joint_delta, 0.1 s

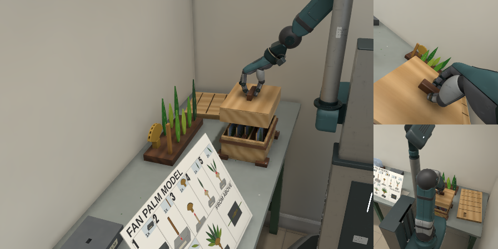R joints -95 6 135 1 9, -2 439 229, -10 2 -99, 4 100 1, 13, tips 15 32 124, 21 60 126, 4 61 125. Torso joints 688. Base. Camera -1254 181 833, 80 33 -50, 36 -93 -5

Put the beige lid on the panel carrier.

R489542510444506487t502516494i500487495m500495498 B500500500
